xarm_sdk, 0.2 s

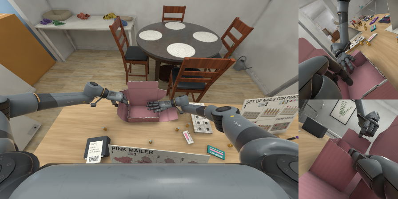R 511 -67 -1, -11 48 -87, 3 88 48, 27, tips 57 104 74, 33 140 100, 6 153 101, -22 145 96. L 495 180 127, 1 -26 -97, -3 97 -26, 37, tips 17 -5 124, 26 -74 125, 6 -44 75, -13 -40 67. Base. Head 0 54. Camera 119 -1 720, 58 0 -81, 0 -100 0
right.set_servo_cartesian([510.6, -67.3, -0.6, 151.3, -6.5, -178.4])
right.set_gripper_position(235)
right.move_thumb(56.8, 103.5, 73.8)
right.move_index(33.0, 140.4, 99.7)
right.move_middle(5.6, 152.9, 101.4)
right.move_ring(-22.0, 145.3, 95.6)
left.set_servo_cartesian([495.3, 180.3, 127.1, -165.0, 0.2, -178.0])
left.set_gripper_position(330)
left.move_thumb(16.9, -5.3, 123.6)
left.move_index(26.0, -74.2, 124.9)
left.move_middle(5.6, -44.0, 75.3)
left.move_ring(-13.1, -39.8, 67.2)
base.move(0.0, 0.0, 0.0)
head.move(0.0, 54.5)

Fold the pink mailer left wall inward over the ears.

right.set_servo_cartesian([503.4, -67.6, -16.4, 151.8, -7.7, -178.4])
right.set_gripper_position(256)
right.move_thumb(61.8, 101.5, 74.8)
right.move_index(33.8, 142.5, 96.8)
right.move_middle(5.6, 152.5, 101.6)
right.move_ring(-21.0, 142.5, 98.2)
left.set_servo_cartesian([495.3, 231.7, 136.5, -158.5, 0.0, -177.9])
left.set_gripper_position(290)
left.move_thumb(17.2, -4.5, 123.7)
left.move_index(25.0, -62.2, 124.8)
left.move_middle(5.6, -44.0, 76.0)
left.move_ring(-13.2, -39.7, 67.2)
head.move(0.0, 54.4)
